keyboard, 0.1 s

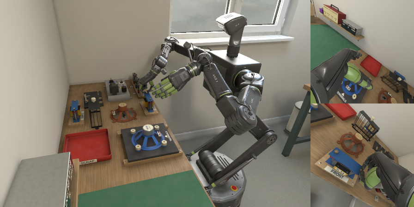R -48 608 1222, 1 100 1, -94 1 -34, 0, tips 17 37 106, 18 56 108, 7 45 63, -10 43 56, -22 42 51. L 22 376 837, -77 56 31, 36 -1 93, 96, tips 15 12 123, 21 -106 124, 4 -106 125, -13 -107 122, -28 -104 102. Base. Camera 698, 1 49 87, 100 -2 0

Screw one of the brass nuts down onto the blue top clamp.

R> r1 e12
